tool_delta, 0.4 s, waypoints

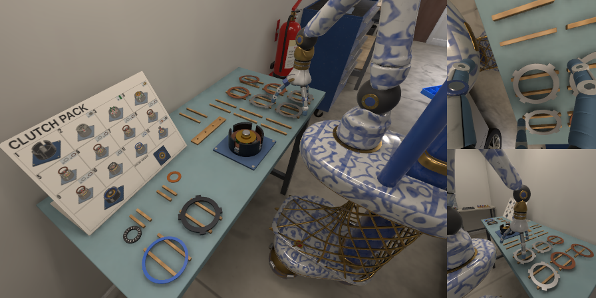R 297 536 836, 1 99 -11, -21 11 97, 142, tips 0 -88 143, 76 44 143, -76 44 143. Base. Camera 604, 0 69 72, 100 0 0

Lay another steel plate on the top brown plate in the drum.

R492503514499500504500t500500500i500500500m501499500
